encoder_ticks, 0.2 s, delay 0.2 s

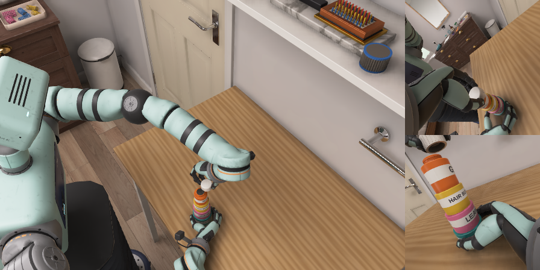R joints 38 51 -60 105 15 -5 115, 461 -43 20, -9 93 -37, 100 9 0, 52, tips 14 8 105, 19 72 105, 4 73 105. L joints 118 3 -105 40 -115 152 -60, 484 -39 182, 2 -1 -100, 62 -78 2, 25, tips 13 -20 104, 18 -57 105, 3 -59 105. Torso joints 217. Base. Camera 353 -604 1062, 14 64 -76, 96 -27 -4
2479,2633,1364,3247,2222,1992,3355,52,14,8,105,19,72,105,4,73,105,3386,2078,856,2501,734,3774,1363,25,13,-20,104,18,-57,105,3,-59,105,217,0,0,2048

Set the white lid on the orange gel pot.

2479,2635,1363,3248,2223,1990,3355,37,14,40,98,17,50,102,4,61,104,3222,2213,1189,2626,824,3635,2144,11,14,-40,98,17,-46,102,4,-50,102,216,0,0,2048
